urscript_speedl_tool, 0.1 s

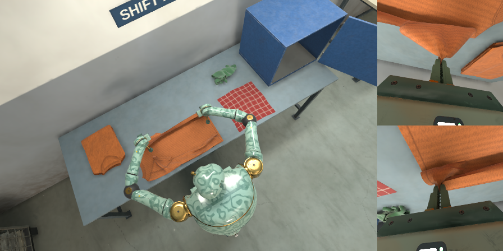R -61 1465 727, -23 89 39, -87 -1 -49, 4. L -486 1377 495, -25 85 47, -87 2 -49, 3. Base. Camera 1547, -10 92 39, 99 11 0

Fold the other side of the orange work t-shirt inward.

speedl(in_tool([0.058, 0.000, -0.010, -0.05, -0.24, 0.02]), a=5) # right
rq_move(252) # right
speedl(in_tool([0.097, 0.008, -0.012, 0.02, -0.18, -0.02]), a=5) # left
rq_move(253) # left
set_base([0.000, 0.000, 0.00])
